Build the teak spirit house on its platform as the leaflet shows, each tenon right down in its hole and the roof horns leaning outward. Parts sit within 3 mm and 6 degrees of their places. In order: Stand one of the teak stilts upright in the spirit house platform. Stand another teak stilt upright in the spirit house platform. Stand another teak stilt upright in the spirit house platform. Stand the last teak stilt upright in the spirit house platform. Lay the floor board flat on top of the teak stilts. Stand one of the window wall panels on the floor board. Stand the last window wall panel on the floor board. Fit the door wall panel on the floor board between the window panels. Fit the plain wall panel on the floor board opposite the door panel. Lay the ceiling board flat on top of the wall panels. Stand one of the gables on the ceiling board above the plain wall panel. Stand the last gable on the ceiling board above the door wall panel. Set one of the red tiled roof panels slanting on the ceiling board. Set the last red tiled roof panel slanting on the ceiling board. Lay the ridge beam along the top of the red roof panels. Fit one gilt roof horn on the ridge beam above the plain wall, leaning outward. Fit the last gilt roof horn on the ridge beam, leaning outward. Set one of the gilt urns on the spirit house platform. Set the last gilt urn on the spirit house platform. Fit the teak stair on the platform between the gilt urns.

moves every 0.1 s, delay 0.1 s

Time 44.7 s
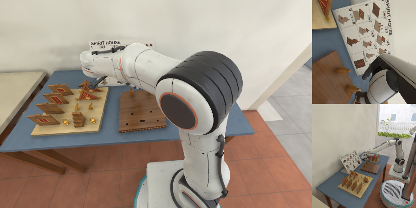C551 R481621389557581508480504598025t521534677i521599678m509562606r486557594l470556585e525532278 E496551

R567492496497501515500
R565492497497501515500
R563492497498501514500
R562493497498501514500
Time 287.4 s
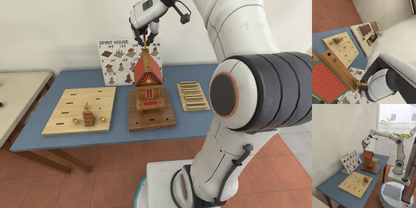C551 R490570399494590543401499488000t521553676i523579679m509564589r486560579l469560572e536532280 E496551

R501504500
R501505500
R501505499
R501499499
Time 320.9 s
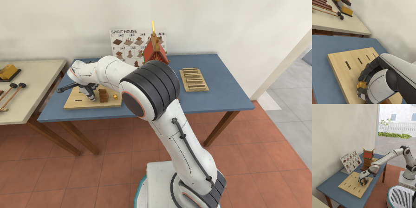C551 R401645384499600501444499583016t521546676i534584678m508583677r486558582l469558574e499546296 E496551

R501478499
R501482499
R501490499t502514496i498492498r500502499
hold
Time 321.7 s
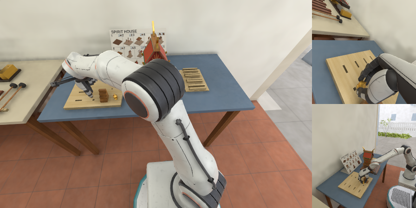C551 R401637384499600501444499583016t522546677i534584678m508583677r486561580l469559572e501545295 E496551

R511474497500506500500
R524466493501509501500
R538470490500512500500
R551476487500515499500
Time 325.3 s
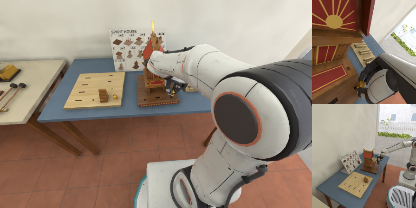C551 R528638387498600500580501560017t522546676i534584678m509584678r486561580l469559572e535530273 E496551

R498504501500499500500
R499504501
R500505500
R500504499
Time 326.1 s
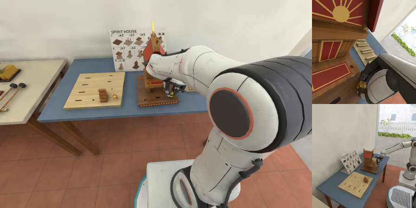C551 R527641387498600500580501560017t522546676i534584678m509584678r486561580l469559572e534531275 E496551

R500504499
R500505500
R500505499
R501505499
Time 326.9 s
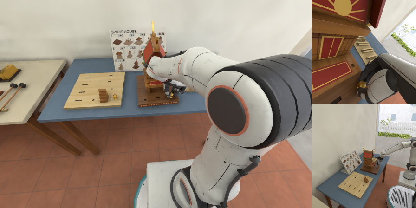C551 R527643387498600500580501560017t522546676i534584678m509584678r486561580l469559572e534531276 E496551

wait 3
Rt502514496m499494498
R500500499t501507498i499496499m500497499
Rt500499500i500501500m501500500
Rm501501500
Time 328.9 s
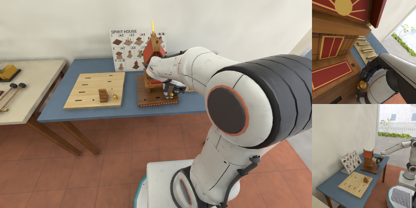C551 R527644387498600500580501560042t521535677i534598678m509598678r486557594l470555584e534531276 E496551

hold
R501492499t500494500i500505500m500505500
R501480499
R500465500
R499455500500498500500t500499500
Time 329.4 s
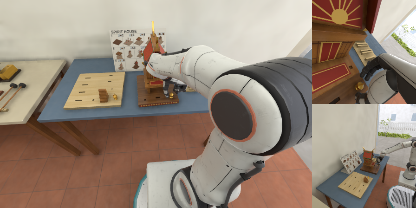C551 R527636387498600500580501560052t521530677i534603678m509603678r486557594l470555584e535530273 E496551

R487459494499496500500
R468473486499495500500
R453486481500494500500
R447496478500492500500
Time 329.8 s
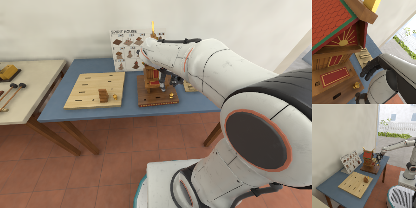C551 R515623382499600501575501566052t521530677i534603678m509603678r486557594l470555584e537530266 E496551

R445502478499491500500
R443504481499491500500
R440505486499491501500
R440505492499491501500
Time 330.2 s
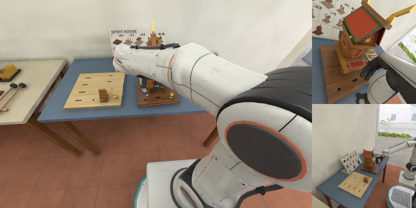C551 R490624375500600501566499575052t521530677i534603678m509603678r486557594l470555584e534530269 E496551

R439505499499490501500
R438505506499490501500
R438505513499490502500
R439505518499490502500
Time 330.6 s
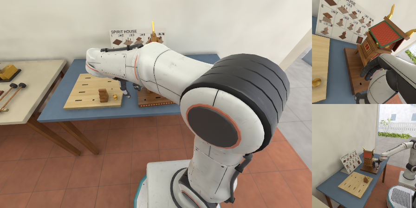C551 R460626378501600499554500584052t521530677i534603678m509603678r486557594l470555584e522533279 E496551

R440505520500491502500
R443506520501493501500
R457510516501495501500
R474515509501496502500
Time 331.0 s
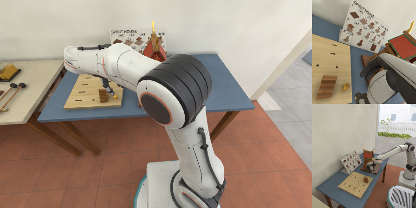C551 R441629386502600499546500589052t521530677i534603678m509603678r486557594l470555584e506540290 E496551

R488513504
hold
R500501500
R501499499500500501500
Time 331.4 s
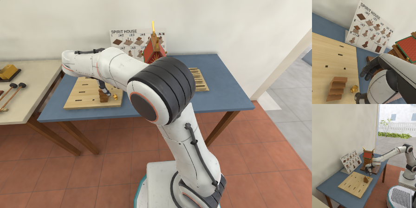C551 R437632387500600500545500590052t521530677i534603678m509603678r486557594l470555584e504541291 E496551

hold
Rt500501500i500498500m500499500
R500505499t500504499i500497499m500498499
R500513499501499500500t500507499i499495499m500496499r500500497l501500498
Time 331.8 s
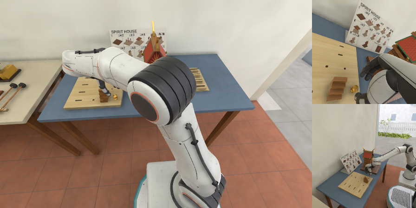C551 R437633387500600500545500590050t521531677i534601678m509602678r486557594l470555584e504542291 E496551

R500521499t500502500i500498500m500499500r499500500l501500500
R501524499t500503500i500498500m500498500r500500498l500500499
R501524499t500497500i500502500m500501500r500500502l500500501
R501518499t500498500r500500501l500500501
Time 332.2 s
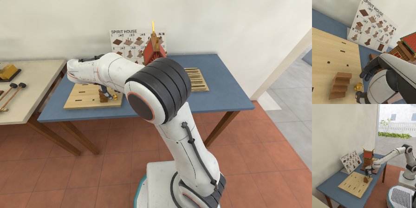C551 R437644387500600500544500590045t521534676i534599678m509600678r486557593l470555584e502543293 E496551

R501510499m500501500
hold
hold
hold
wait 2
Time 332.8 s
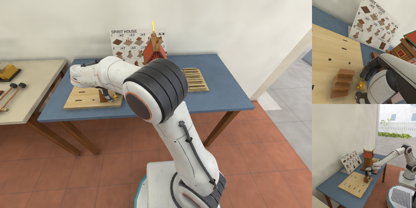C551 R437646387500600500544500590046t521533676i533600678m509600678r486557594l470555584e502544293 E496551

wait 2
Rt500502500i500498500m500497500
Rt500504500i500496500m500496500
Rm500496500
Rt500503500i500496500m500496500
Rt500503500i500496500m500496500
Ri500496500m500496500
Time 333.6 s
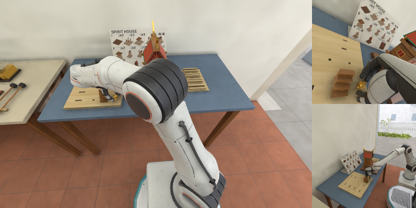C551 R437646387500600500544500590037t521537676i533596678m509595678r486557594l470555584e502544293 E496551

Rt500503500i500496500m500496500
Rt500503500i500496500m500496500
Rt500503500i500496500m500496500
Rt500503500i500496500m500496500
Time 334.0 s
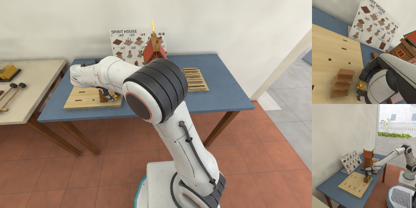C551 R437646387500600500544500590028t522541676i533590678m509590678r486557594l470555584e502544293 E496551

Rt500503500i500496500m500496500
Rt500503500i500496500m500496500
Rt500504500i500496500m500496500
Ri500496500m500495500
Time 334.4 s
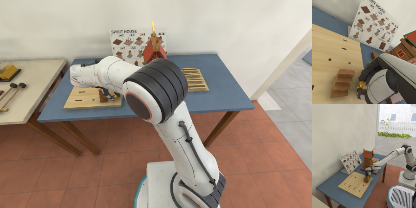C551 R437646387500600500544500590021t522544676i534586678m509585678r486557594l470555584e502544293 E496551

Rt499500500i500499500m500499500
Rt500506498i499498499m500498498r500500498l501500499
R501499499t501512496i499496498m500496497r500500496l501501496
Rt501515496i499494498m500494497r500500496
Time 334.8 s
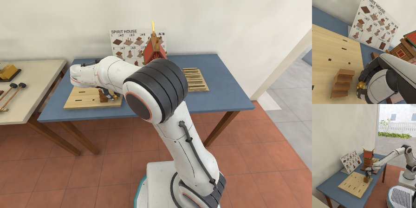C551 R437646387500600500544500590019t522545676i533584678m509584678r486557593l470555584e502544293 E496551

Rr500500496l501501496
Ri499493498m500493498r500500496l501501497
Rr500501496l501501497
Rr500501496l500501497
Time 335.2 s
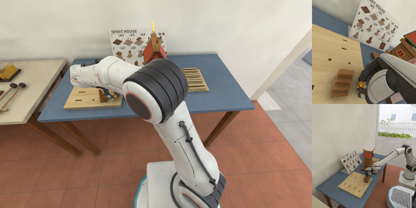C551 R437646387500600500544500590017t522546676i534584678m509584678r486557587l470557579e502543293 E496551

hold
R501497499m499493497r500501496l500501497
R501491499
R501483499r500501497l500501497
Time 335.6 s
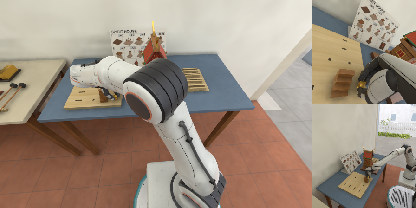C551 R437645386500600500544500590017t522546676i534584678m509584678r486558583l470558575e502543293 E496551

R501479499r499502498
R501480499
R501487500
R501495500r500502499
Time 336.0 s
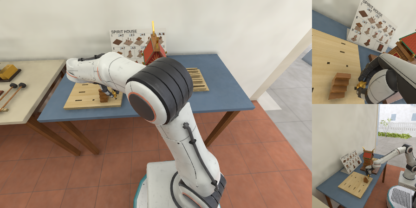C551 R437637386500600501544500590017t522546676i534584678m508584678r486560580l469559573e504542291 E496551

hold
hold
R508498499500504501500
R515497498500509501500
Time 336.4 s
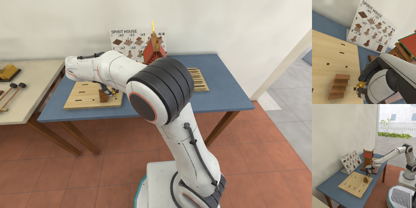C551 R437637387500600500544500590017t522546676i534584678m508584678r486561580l469559573e504542291 E496551

R522496497500514500500
R525496497500518500500
R527496497499522500500
R528496497499524500500
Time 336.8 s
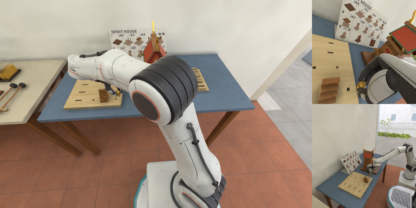C551 R447636386499600501564500577017t522546676i534584678m508584678r486561580l469559573e505541292 E496551

R528497497499526499500
R529497497498528499500
R529497497498530500500
R529497497498530500500
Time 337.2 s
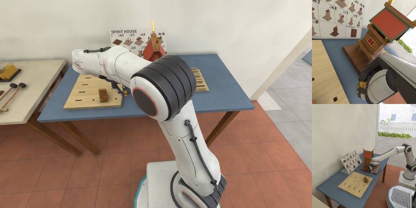C551 R459635384498600500589502546017t522546676i534584678m508584678r486561580l469559573e505543296 E496551

R527496497498528499500
R525497497498525499500
R524498497499522500500
R523498497499521500500
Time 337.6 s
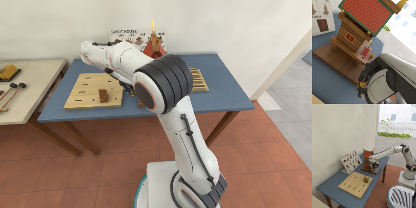C551 R471633383497600500600503503017t522546676i534584678m508584678r486561580l469559573e506545300 E496551

R523498497498520499500
R522498498498519499500
R524499498499518500500
R524501497499517500500
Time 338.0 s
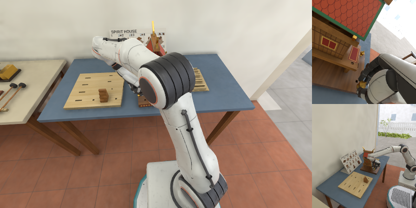C551 R479633382497600499597503477017t522546676i534584678m508584678r486561580l469559573e509546304 E496551

R517507497499513500500
R507514498499507500500
R502511499
hold
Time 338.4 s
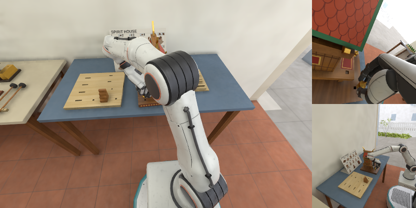C551 R485637382496600499592503462017t522546676i534584678m508584678r486561580l469559573e510547306 E496551

hold
hold
R501501500
R501503501
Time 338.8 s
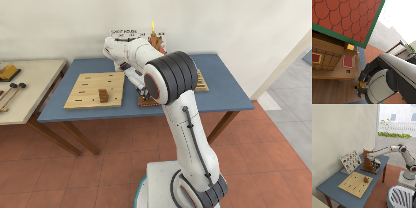C551 R485637382496600499592503462017t522546676i534584678m508584678r486561580l469559573e509547306 E496551

R502504500500501500500
R502504500
R501504500
R501503500
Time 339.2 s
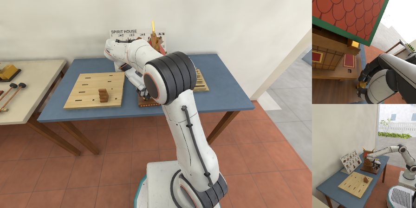C551 R485640382496600499592503461017t522546676i534584678m508584678r486561580l469559573e509547307 E496551

R501502499
hold
R501500499
R501501499
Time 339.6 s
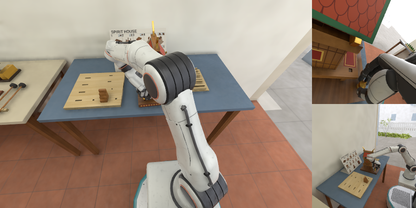C551 R485641382496600499592503461017t522546676i534584678m508584678r486561580l469559573e509548308 E496551

R501503499
R501499499
hold
hold
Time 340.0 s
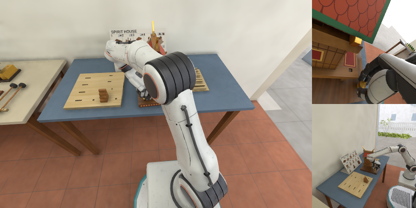C551 R485641382496600499592503461017t522546676i534584678m508584678r486561580l469559573e509548308 E496551

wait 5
R501500499
R501501499
R501502499
hold
R501501499
R500500499
R500499499
R501499500
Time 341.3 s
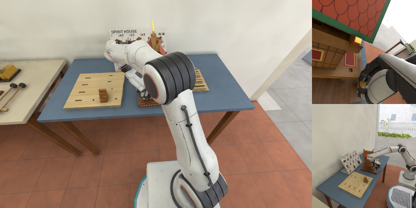C551 R485641382496600499592503461017t522546676i534584678m508584678r486561580l469559573e509548308 E496551

R502498500
R503498499
R502499499
R501500499
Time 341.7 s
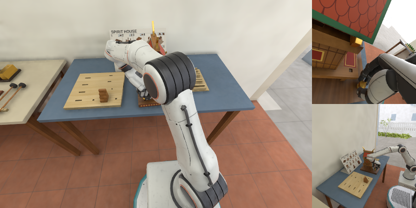C551 R485641382496600499592503461017t522546676i534584678m508584678r486561580l469559573e509547307 E496551

R501501499
R501501499
R501501499
R501502499
